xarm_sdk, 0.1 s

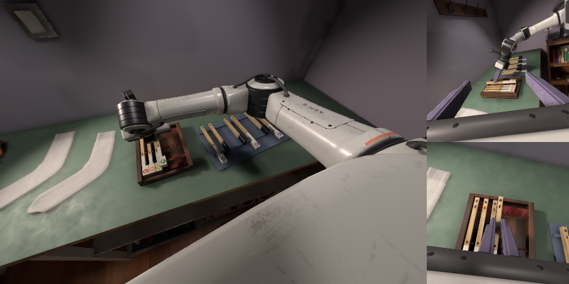R 586 -5 79, 57 -6 -82, -10 -100 0, 11. L 420 336 261, 30 -95 -12, -95 -28 -13, 128. Base. Head -27 50. Camera 139 -35 497, 57 -29 -77, -45 -89 0
right.set_servo_cartesian([585.7, -5.1, 78.7, 179.9, -35.1, -5.4])
right.set_gripper_position(74)
left.set_servo_cartesian([420.1, 336.0, 261.0, -132.4, -79.6, -120.7])
left.set_gripper_position(850)
base.move(0.0, 0.0, 0.0)
head.move(-27.0, 50.0)

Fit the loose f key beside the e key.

right.set_servo_cartesian([585.9, -5.0, 73.8, 180.1, -34.6, -5.6])
right.set_gripper_position(0)
head.move(-26.9, 50.0)
